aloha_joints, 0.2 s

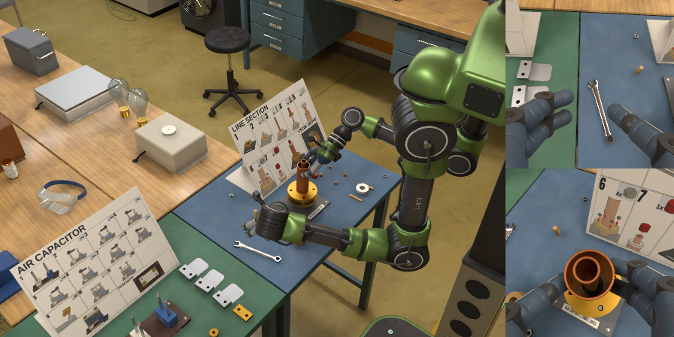R joints -16 -1 104 48 -80 62, 527 7 1055, 55 30 -78, 50 -87 1, 35, tips 0 -26 144, 12 26 146, -12 25 146. L joints 36 -10 116 56 -102 49, 472 320 1083, 64 -6 -77, -9 -100 0, 34, tips 0 27 145, 12 -25 147, -12 -25 146. Torso joints 830. Base. Camera -233 1056 2200, 52 -54 -66, -74 -67 -4
[0.623, -0.175, 2.028, 0.974, -1.777, 0.852, 0.27, 0.000, 0.027, 0.145, 0.012, -0.025, 0.147, -0.012, -0.025, 0.146, -0.271, -0.024, 1.807, 0.837, -1.397, 1.083, 0.28, 0.000, -0.026, 0.144, 0.012, 0.026, 0.146, -0.012, 0.025, 0.146, 0.830, 0.000, 0.000, 0.000]

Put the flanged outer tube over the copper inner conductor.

[0.624, -0.176, 2.028, 0.974, -1.778, 0.851, 0.28, 0.000, 0.027, 0.145, 0.012, -0.025, 0.146, -0.012, -0.025, 0.147, -0.270, -0.029, 1.796, 0.840, -1.387, 1.070, 0.16, 0.000, -0.002, 0.135, 0.012, 0.004, 0.139, -0.012, 0.005, 0.140, 0.830, 0.000, 0.000, 0.000]
